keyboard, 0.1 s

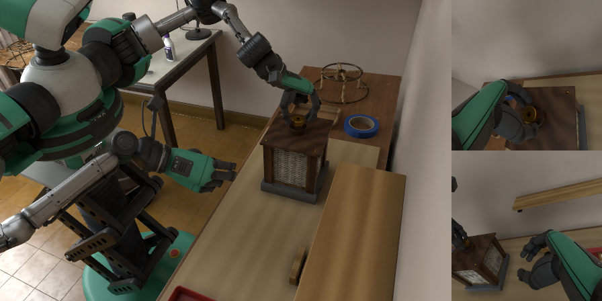R -53 500 560, 50 64 58, 76 -1 -65, 20, tips 15 30 124, 24 64 125, 7 64 125, -10 40 66, -22 39 59. L 140 505 729, 1 100 -2, -98 1 -18, 39, tips 15 -20 124, 24 -74 125, 7 -74 125, -10 -40 66, -22 -39 60. Base. Camera 1533, -6 63 77, 100 10 0

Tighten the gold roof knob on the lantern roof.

L> q12 x9 thumb 0 -3 0 index 0 2 0 middle 0 2 0
